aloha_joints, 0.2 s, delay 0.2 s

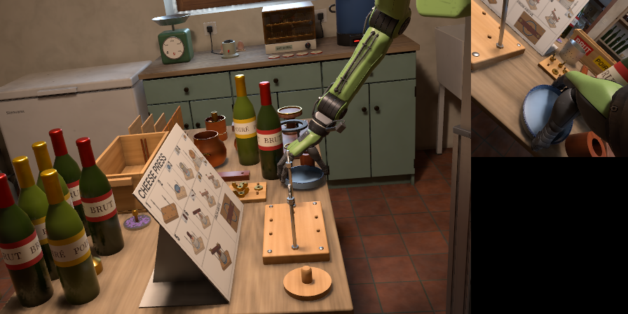R joints -41 39 80 -7 52, 190 -451 786, 0 0 -100, 95 -30 0, 96, tips 16 -20 119, 22 109 122, 4 109 124, -12 106 121. Torso joints 881. Base. Camera 851 732 1408, -33 -87 -37, -91 40 -12
[-0.719, 0.686, 1.404, -0.127, 0.909, 1.00, 0.016, -0.020, 0.119, 0.022, 0.109, 0.122, 0.004, 0.109, 0.124, -0.012, 0.106, 0.121, 0.881, 0.000, 0.000, 0.000]

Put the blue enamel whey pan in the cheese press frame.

[-0.829, 0.727, 1.637, -0.217, 0.804, 1.00, 0.013, -0.009, 0.121, 0.020, 0.098, 0.125, 0.004, 0.098, 0.126, -0.012, 0.100, 0.123, 0.881, 0.000, 0.000, 0.000]
